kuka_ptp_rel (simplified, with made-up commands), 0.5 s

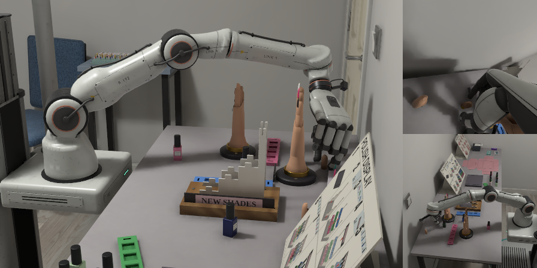R joints -21 56 46 -71 101 48, 774 129 29, -21 -14 -97, 55 -83 0, 26, tips 22 34 177, 21 99 178, 9 62 105, -14 58 94, -31 56 84. Torso joints 389. Base. Camera 694 -1384 627, -17 93 -33, 98 18 -1

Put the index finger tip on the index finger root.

GRIP(14.7)
SET_thumb({thumb_x -0.4, thumb_y 6.7, thumb_z -0.4})
SET_index({index_x 0.2, index_y -10.4, index_z -0.5})
